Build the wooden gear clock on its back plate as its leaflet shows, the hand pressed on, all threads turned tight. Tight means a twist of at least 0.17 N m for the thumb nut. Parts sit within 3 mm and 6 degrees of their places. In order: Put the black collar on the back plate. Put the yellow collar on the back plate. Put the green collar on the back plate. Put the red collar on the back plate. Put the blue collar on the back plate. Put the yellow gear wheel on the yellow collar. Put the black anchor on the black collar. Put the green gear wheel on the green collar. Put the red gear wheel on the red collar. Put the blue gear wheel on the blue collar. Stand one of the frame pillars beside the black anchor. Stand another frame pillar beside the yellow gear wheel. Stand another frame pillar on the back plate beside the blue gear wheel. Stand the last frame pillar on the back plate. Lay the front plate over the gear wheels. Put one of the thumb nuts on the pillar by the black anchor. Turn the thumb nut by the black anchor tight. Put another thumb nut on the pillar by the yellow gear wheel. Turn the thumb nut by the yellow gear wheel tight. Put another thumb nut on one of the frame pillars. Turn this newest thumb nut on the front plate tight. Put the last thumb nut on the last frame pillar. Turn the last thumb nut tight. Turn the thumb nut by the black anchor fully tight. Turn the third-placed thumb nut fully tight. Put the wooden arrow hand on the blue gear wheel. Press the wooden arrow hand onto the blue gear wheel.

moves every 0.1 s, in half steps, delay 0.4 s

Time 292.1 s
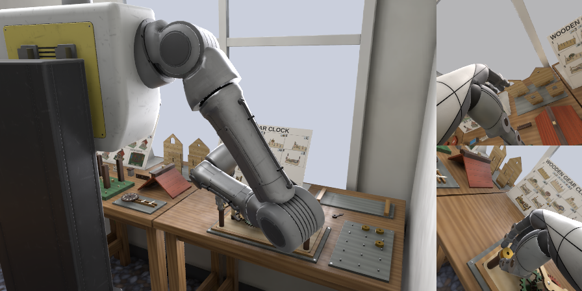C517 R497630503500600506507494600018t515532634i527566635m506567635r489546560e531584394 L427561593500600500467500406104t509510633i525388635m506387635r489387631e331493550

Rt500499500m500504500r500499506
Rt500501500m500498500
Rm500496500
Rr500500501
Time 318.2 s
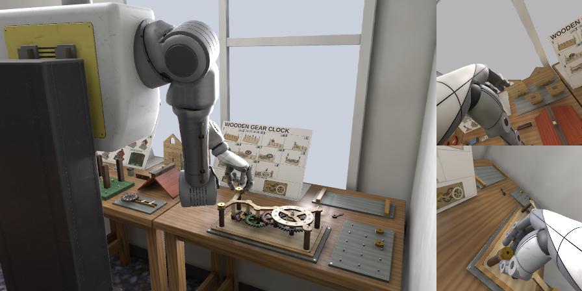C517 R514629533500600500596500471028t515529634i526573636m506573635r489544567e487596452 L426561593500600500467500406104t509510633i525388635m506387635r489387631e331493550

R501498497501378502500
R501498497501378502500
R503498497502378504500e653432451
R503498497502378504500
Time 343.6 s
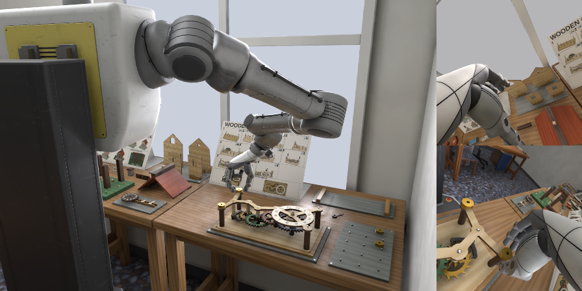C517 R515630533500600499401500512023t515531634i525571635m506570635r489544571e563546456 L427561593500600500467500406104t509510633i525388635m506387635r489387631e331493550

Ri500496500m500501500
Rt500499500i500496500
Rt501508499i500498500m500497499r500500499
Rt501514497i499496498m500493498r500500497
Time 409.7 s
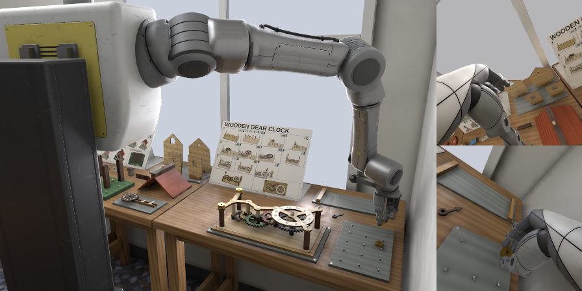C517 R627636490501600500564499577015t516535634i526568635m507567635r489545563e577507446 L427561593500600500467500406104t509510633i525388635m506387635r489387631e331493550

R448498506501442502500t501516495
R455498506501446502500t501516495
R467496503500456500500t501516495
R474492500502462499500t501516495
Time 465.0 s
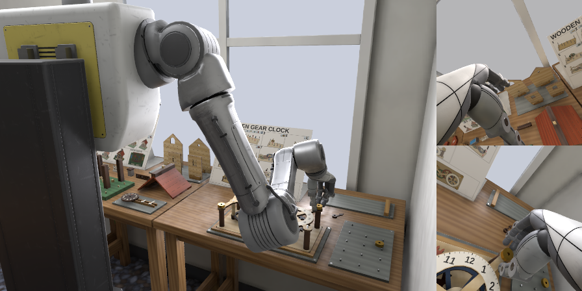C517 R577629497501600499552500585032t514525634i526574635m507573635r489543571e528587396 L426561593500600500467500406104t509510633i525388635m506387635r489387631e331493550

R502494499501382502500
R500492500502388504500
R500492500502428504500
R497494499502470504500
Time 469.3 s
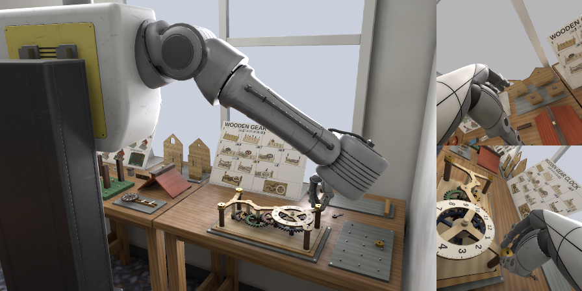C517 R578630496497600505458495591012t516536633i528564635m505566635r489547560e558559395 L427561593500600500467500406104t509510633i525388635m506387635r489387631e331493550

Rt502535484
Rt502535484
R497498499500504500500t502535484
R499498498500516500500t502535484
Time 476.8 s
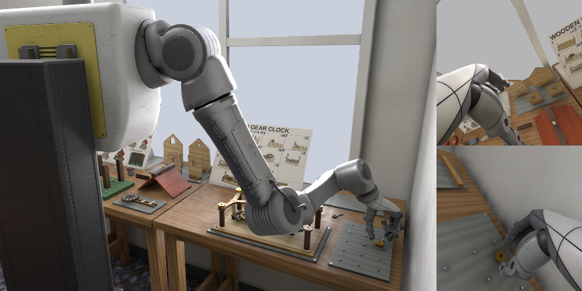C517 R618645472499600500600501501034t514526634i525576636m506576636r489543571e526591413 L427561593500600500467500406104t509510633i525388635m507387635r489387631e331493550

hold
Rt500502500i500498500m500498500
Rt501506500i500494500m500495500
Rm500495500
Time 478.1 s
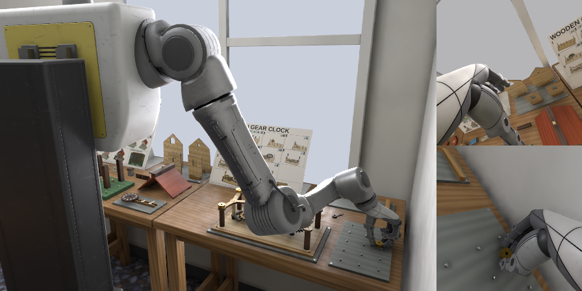C517 R618649472500600500600500501019t515531634i526568636m506565636r489543571e526591414 L427561593500600500467500406104t509510633i525388635m506387635r489387631e331493550

R500474500t501514496i499492497m500495497r500500497
R500458500t501514496i499491497r500500497
R497446499t501514496r500500497
R498426496t501514496i498491497r500500497
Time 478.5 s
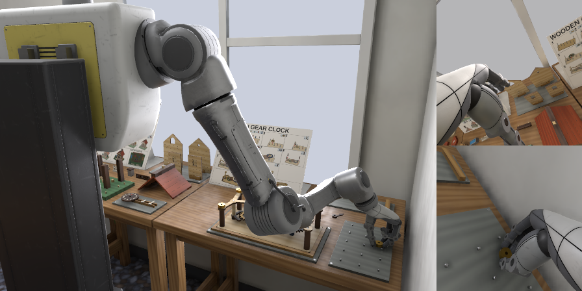C517 R618649472499600500600500501016t516533634i526567636m507565635r489543569e526591414 L427561593500600500467500406104t509510633i525388635m506387635r489387631e331493550

R497408497498498501500t501515495i498490497m500494498r500501497
R480408498498482501500t502517495i497489497r500501497
R455422497500462500500t502518494m500493497e506488441
R434452493500438500500t502518494r500501498e499482405
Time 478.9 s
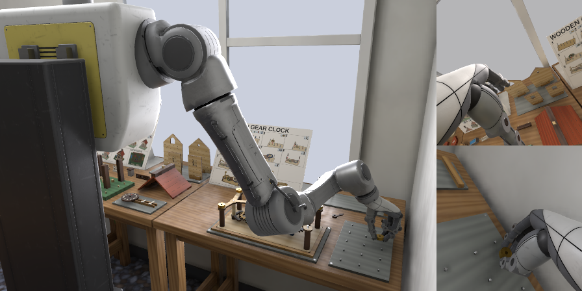C517 R618638472500600500600500501015t516534634i527567636m507565635r489543565e527590412 L427561593500600500467500406104t509510633i525388635m507387635r489387631e331493550

R425478492500416500500t502518494i498488496
R425496492501404502500t502517495r500501499
R433500495501402502500t502517495r500502499
R442500496502402504500t502517495
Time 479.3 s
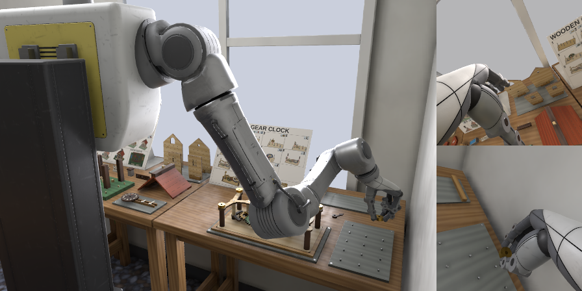C517 R613624472500600500598500518015t516534634i526567636m507565635r489544562e527588400 L427561593500600500467500406104t509510633i525388635m506387635r489387631e331493550

R446500496502402504500t502518494
R450498495502402504500t502518494
R452498494503402503500t502518495m499493498e582392468
R454496493503404503500t502518495e576406496
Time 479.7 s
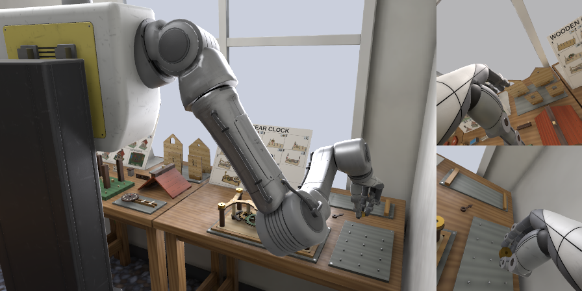C517 R597623471501600498560501580015t516534634i526566636m507564635r489547560e533576378 L427561592500600500467500406104t509510633i525388635m506387635r489387631e331493550

R456496494501404502500t502518495e567428520
R457496496501404502500t502518494e558452541
R457496496501402502500e550474553
R460496497501402502500
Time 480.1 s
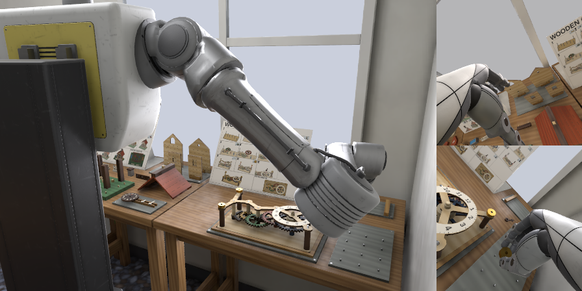C517 R587623470501600499496501600015t516534634i526566636m506564635r489547560e548555370 L427561593500600500467500406104t509510633i525388635m506387635r489387631e331493550

R462496496499402503500
R462496498499402503500
R462496496499404503500
R464496496499404503500
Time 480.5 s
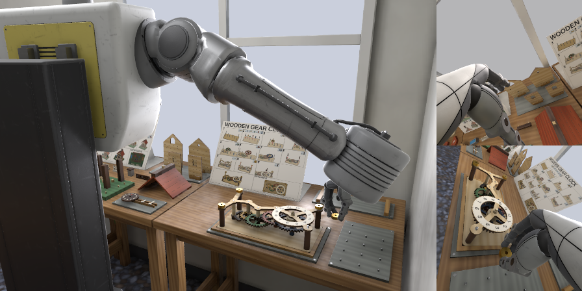C517 R580623469502600500440501580015t516534634i526566636m506564635r489547560e558548379 L427561593500600500467500406104t509510633i525388635m506387635r489387631e331493550

R464496496498402501500
R464498498498402501500
R464498498500402500500
R467498499500402500500e520488563
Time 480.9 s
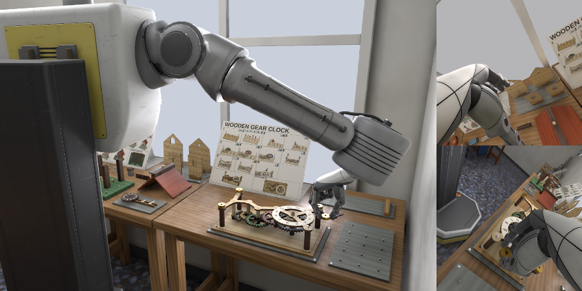C517 R573623469501600500403501525015t516534634i526566636m506564635r489547560e564547392 L427561593500600500467500406104t509510633i525388635m506387635r489387631e331493550

R469502498499408498500e524474564
R477512497497432499500e520474552
R482522499498458501500e506496536
R490516498500480500500
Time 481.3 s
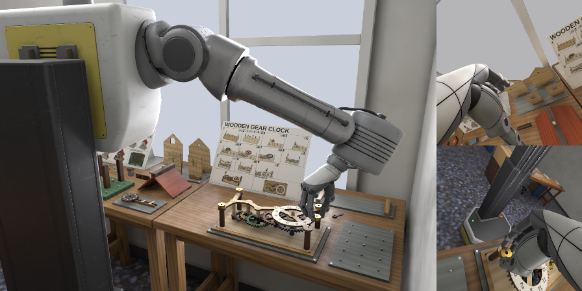C517 R565623468500600501413501450015t516534634i526566636m506564636r489547560e568547403 L427561593500600500467500406104t509510633i525388635m506387635r489387631e331493550

hold
R498498496500500500500
hold
R497500499t502517495i497487496
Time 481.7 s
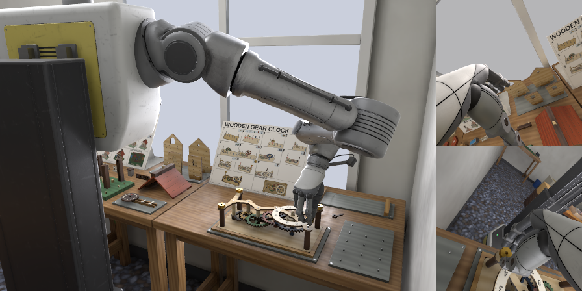C517 R562626468500600500436500423015t516534634i526566636m506564636r489547560e570544410 L427561593500600500467500406104t509510633i525388635m506387635r489387631e331493550

hold
R495502498
R496504495
R496504495
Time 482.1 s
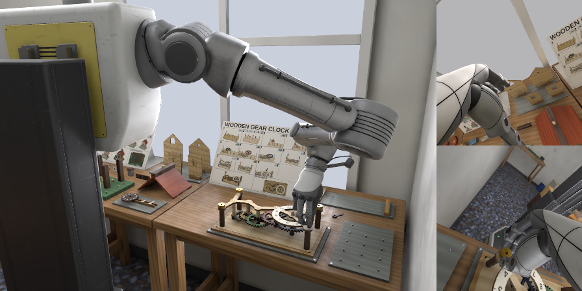C517 R562627468500600500436500423015t516534634i526566636m506564636r489547560e570544410 L427561593500600500467500406104t509510633i525388635m506387635r489387631e331493550

R497506497
R497506499
hold
hold
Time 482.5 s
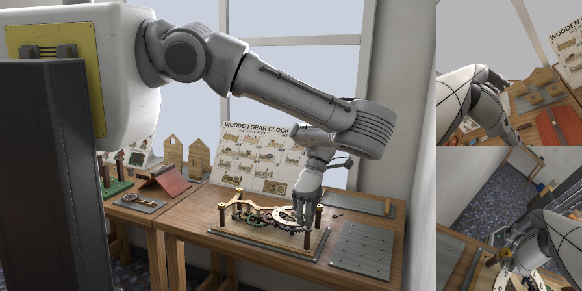C517 R561628467500600500436500423015t516534634i526566636m506564635r489547560e570545410 L427561593500600500467500406104t509510633i525388635m506387635r489387631e331493550

R499502498500544500500
R500502500500590500500
R500502500500614500500
R500500500500614500500
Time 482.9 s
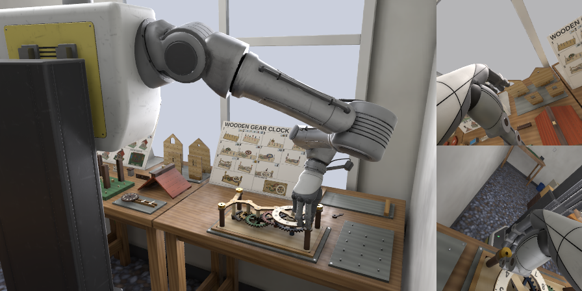C517 R561629467500600500436500423015t516534635i526566636m506564635r489547560e569545410 L427561593500600500467500406104t509510633i525388635m506387635r489387631e331493550

R500500500501614502500
R500502500503616501500
R500502500502616499500t502518494m500495497
R499500498502616499500
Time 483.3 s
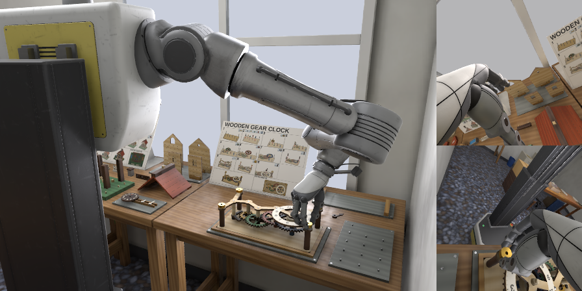C517 R561629468500600499402500481015t516534635i526566636m506564635r489547560e568544399 L427561592500600500467500406104t509510633i525388635m506387635r489387631e331493550

R501502497502616499500
R501502497502616499500
R500502500502614499500e423546415
R498500501504610498500t502517495i497487495m500495499e376612421
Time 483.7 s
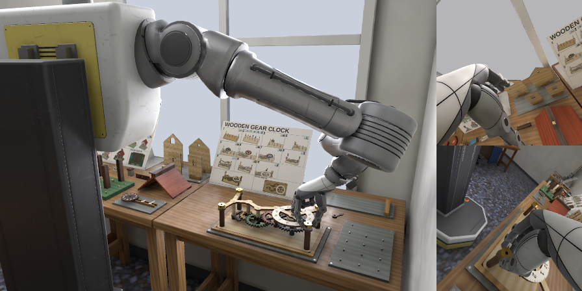C517 R561629468500600499413501549015t516533634i526566636m506564635r489547560e563541381 L427561592500600500467500406104t509510633i525388635m506387635r489387631e331493550

R500500500504612498500t502518495
R501500497503614497500t502519495i498489496
R501500497500616496500t502519494
R499500498498618496500t502519494i498488496
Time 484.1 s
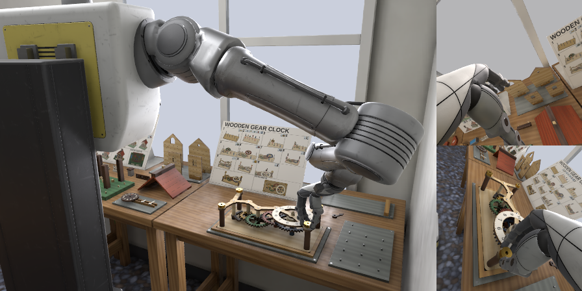C517 R561629468499600498474501597015t516533634i526565636m506564634r489547560e548549364 L427561593500600500467500406104t509510633i525388635m506387635r489387631e331493550

R499500498499618498500t502518494
R499502498499616498500t502518494e358602628
R499502498499616498500t502519494e422566615
R497500499497616499500t502519495e482540598
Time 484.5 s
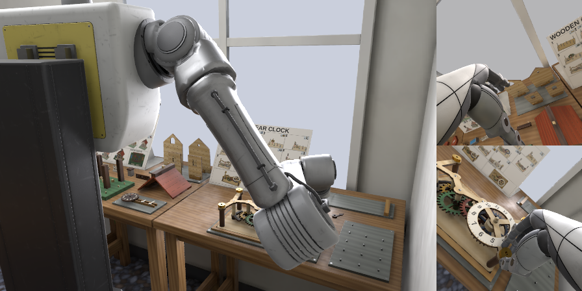C517 R562629467499600500550500586015t516533634i526566636m506564635r489547560e511581367 L427561592500600500467500406104t509510633i525388635m506387635r489387631e331493550

R499500498497616499500t502518495e520526594
R499500498497616499500t502518495e527522606
R499500498497616499500t502518495e508524629
R502500499497616499500t502519494
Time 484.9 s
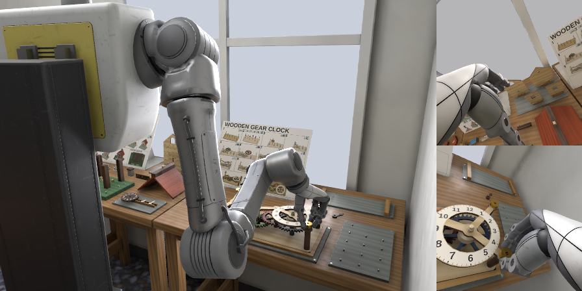C517 R561629467499600501597501523015t516533634i526565636m506564635r489547560e493596388 L426561593500600500467500406104t509510633i525388635m506387635r489387631e331493550

R503498501499616498500t502519494e446512694
R502498499498612501500t502519494e425490720
R496500500496576502500e445480664
Rt502520494i498491496
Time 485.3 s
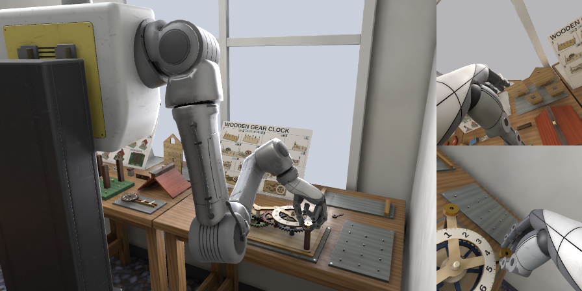C517 R561629467500600501578501438015t516533635i526565636m506563635r489547560e494601412 L426561593500600500467500406104t509510633i525388635m506387635r489387631e331493550

R498500496497506499500t502518494i497488495
R500500496t502518494
Rt502514496i498490497m500495498
Rt501506498i500496499m500498499
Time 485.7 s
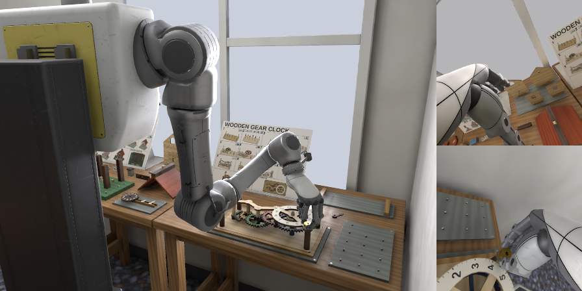C517 R561629467500600500536500407015t516534634i526566636m506565636r489547560e483599442 L426561593500600500467500406104t509510633i525388635m506387635r489387631e331493550

Rt500501500i501500500m500501500
Rt500499500i500501500
Rm500501500
Rt500499500i499501500m500501500
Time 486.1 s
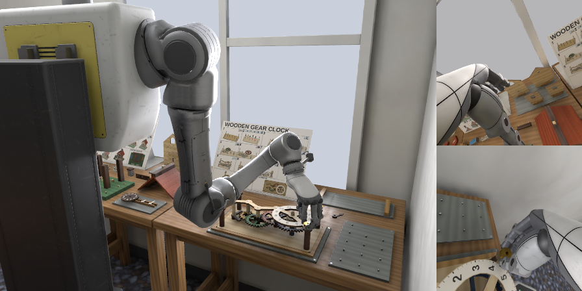C517 R561629467500600500535500406015t516533634i526566635m506564636r489547560e483599442 L426561593500600500467500406104t509510633i525388635m506387635r489387631e331493550

Rt500498500i500503500m500503500
Rt499494500i500507500m500509500r500499503
Rr500499505
Rt500498500i500503500m501505500r500499506
Rm501500500r500499506
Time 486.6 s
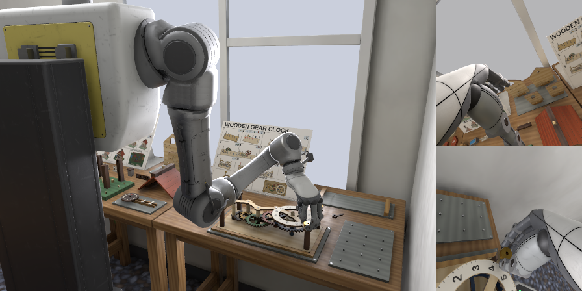C517 R561629467500600500535500406020t515531635i526568636m506567636r489547560e483599442 L427561593500600500467500406104t509510633i525388635m506387635r489387631e331493550

Rr500499505
Rr500498504
R499500498500486500500r500498503e503504481
R499498498500468500500r500499502e511510448
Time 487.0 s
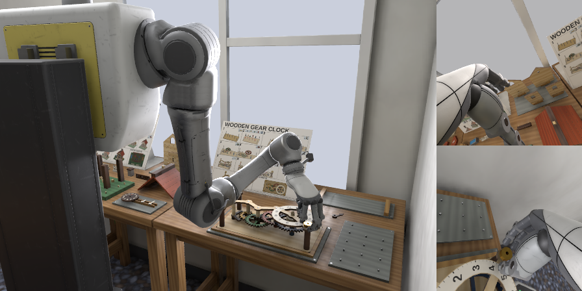C517 R561629467500600500535500406030t515527635i526573636m507574636r489545567e483599442 L426561593500600500467500406104t509510633i525388635m506387635r489387631e331493550

R501498497500434500500e522516391
R500500496500402500500e521512357
R500500494503384501500
R500498496503380501500e547484322
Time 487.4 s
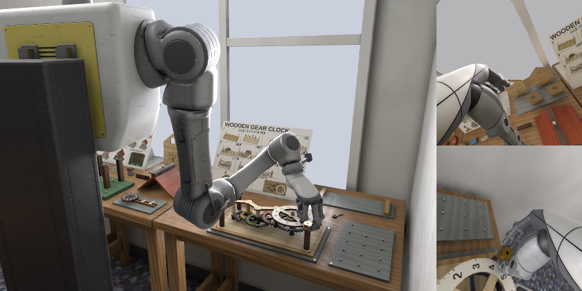C517 R561629467500600499544499410029t515528635i526573636m507573636r489543571e483600437 L427561593500600500467500406104t509510633i525388635m506387635r489387631e331493550

R499498498503378501500e586460306
R499500498501378502500e596436315
R499500498503378501500
R501498497503380503500e607400356
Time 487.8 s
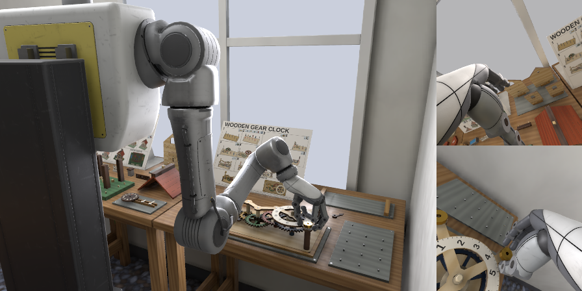C517 R561629467501600499593499464029t515528635i526573636m507573636r489544571e489600406 L426561593500600500467500406104t509510633i525388635m506387635r489387631e331493550

R499498498503380503500
R499496498503378503500e655352403
R501496497505380502500
R502496499503384503500
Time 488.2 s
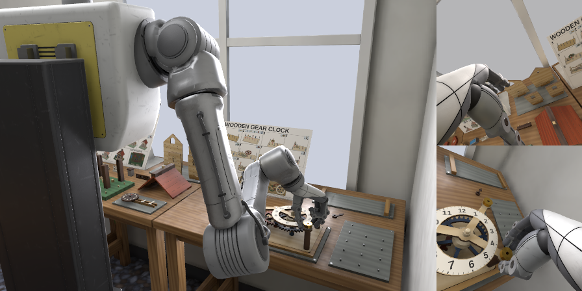C517 R561629467501600498588500547029t515528635i526573636m507573636r489544571e509585373 L427561593500600500467500406104t509510633i525388635m506387635r489387631e331493550

R504496498503396503500e658328532
R504496498502408504500e631350560
R498496501503416503500i499500500e622352596
R502496499501426502500e608362613
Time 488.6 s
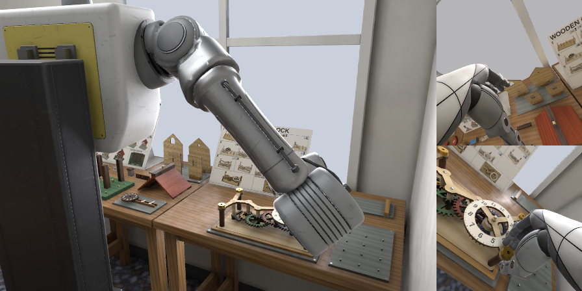C517 R561629467501600499524501597029t515528635i526573636m507573636r489544571e542553360 L427561592500600500467500406104t509510633i525388635m507387635r489387631e331493550

R509494496499436498500m500501500e568412591
R507494497500440500500e524488548
R498494501501438502500e504534524
R496494502499422503500i501500500
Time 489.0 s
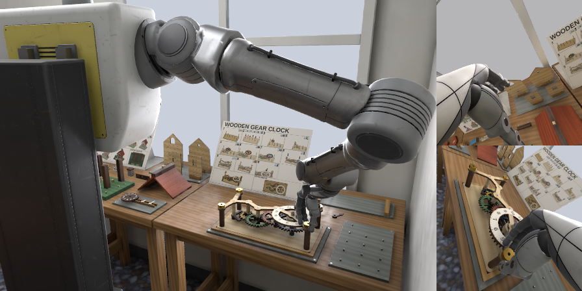C517 R561630467500600500460500592029t515528635i525574636m507573635r489544571e566524377 L427561593500600500467500406104t509510633i525388635m506387635r489387631e331493550

R499496503498398501500
R500494506500382500500
R499496507501378502500
R498494505498380501500
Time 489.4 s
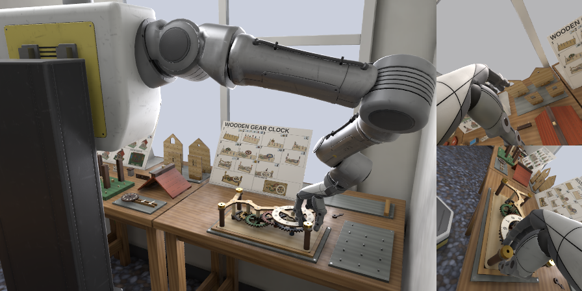C517 R562630466500600500427500568029t515528635i525573636m507573635r489544571e569525384 L427561592500600500467500406104t509510633i525388635m506387635r489387631e331493550

R497494503497378499500
R497494503499378498500e511520593
R499496503499382498500
R500496504497418499500
